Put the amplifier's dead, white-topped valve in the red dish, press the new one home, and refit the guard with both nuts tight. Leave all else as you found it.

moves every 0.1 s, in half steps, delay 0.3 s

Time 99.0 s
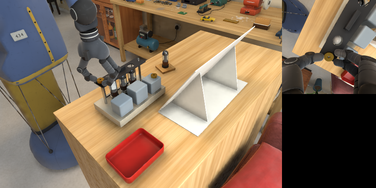C540 R455612405500600500593500462027t500474659i515524660m485524660e360506354

hold
R500498504i500495500m500495500e500494504
Re498486508
Ri500495500m500495500
Ri500495500m500495500
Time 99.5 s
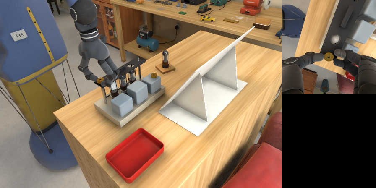C540 R455612405500600500591500459026t500474659i515523660m485523660e360506354

Ri500495500m500495500
Ri500495500m500495500
Ri500499500m500495500
R498498504t500502500m500499500
Rt500505498i500498498m500498498
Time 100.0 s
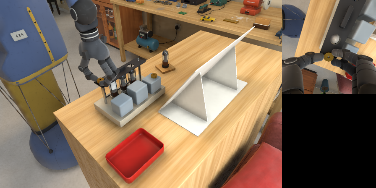C540 R455612405500600500591500459018t500474659i515516660m485515661e360504355

Rt500507497i500495497m500497497
Rt500507497m500495497
Rt500505498i500495498m500496498
R500496504500492500500t500505498i500494498m500495498
R500498504500476500500
R500498504500452500500i500495498e498490506
R500498504500426500500
R498498502500408500500t500506498i500494498m500495498e496482510
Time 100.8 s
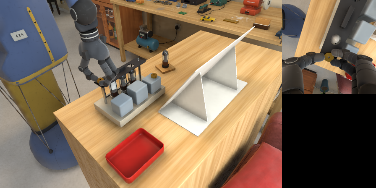C540 R455612405500600500593500463015t500477658i515515660m485514660e360504355

R498498502500404500500t500507497
R498498502498406500500t500508497i500493497m500494497e496482510
R498498502500404500500t500507497
R498498502500404500500e496480510
R498498502500406500500
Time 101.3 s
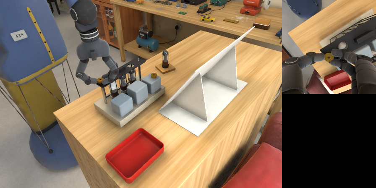C540 R455612405500600500593500537015t500477658i515515660m485514660e359498359

R498496502500404500500e496478514
R498498502500404500500
R498498502500404500500e496480514
R498496502500404500500
R498498502500404500500e496478516
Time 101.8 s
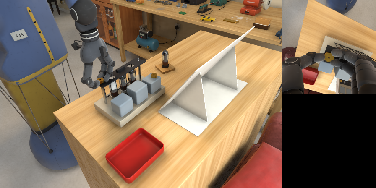C540 R455612405500600500528500596015t500477658i515515660m485514660e358492363

R498498502500404498500
R498496502500404498500e498478518
R498496502500404500500
R498496502500404500500e500476524
R498498500500400500500
